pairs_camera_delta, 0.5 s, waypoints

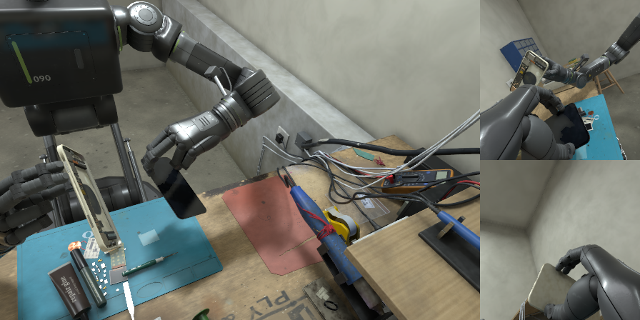R -236 24 409, 89 -43 16, 11 -16 -98, 56, tips 14 12 125, 23 81 125, 6 85 125, -10 43 56, -22 41 51. L -142 10 575, -55 72 43, 57 -6 82, 55, tips 14 -13 124, 23 -81 126, 6 -84 126, -10 -43 56, -22 -41 51. Camera 568, 11 -74 -66

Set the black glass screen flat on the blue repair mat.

R: position x=+0 y=+0 z=+0 rotation rx=+0.0 ry=+0.0 rz=-0.1 grip=-14 thumb thumb_x=+5 thumb_y=+41 thumb_z=-12 index index_x=-2 index_y=-21 index_z=-4 middle middle_x=-1 middle_y=-21 middle_z=-5 ring ring_x=+0 ring_y=+0 ring_z=+0 little little_x=+0 little_y=+0 little_z=+0 | L: position x=-12 y=+44 z=+77 rotation rx=+4.6 ry=+22.1 rz=-11.6 grip=-15 thumb thumb_x=+3 thumb_y=-22 thumb_z=-4 index index_x=-1 index_y=+9 index_z=-1 middle middle_x=+0 middle_y=+12 middle_z=-3 ring ring_x=+0 ring_y=+0 ring_z=+0 little little_x=+1 little_y=-1 little_z=+0
